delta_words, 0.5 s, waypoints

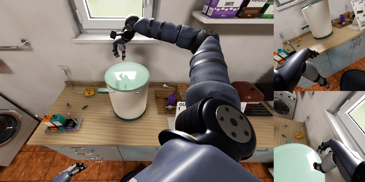R -105 336 609, 0 100 -1, -72 0 69, 39, tips 15 20 124, 24 73 126, 7 74 126, -10 40 66, -21 39 60. L -261 629 18, 33 94 7, -7 10 -99, 96, tips 15 12 123, 21 -106 124, 4 -106 125, -13 -107 122, -28 -104 102. Base. Head -44 47. Camera 775, 0 73 68, 100 0 0

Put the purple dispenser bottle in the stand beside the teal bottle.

R near 2 tipaway 0 open 1t500500500m500500500r500500500l500500500 L near 1 tipaway 0 B500500345
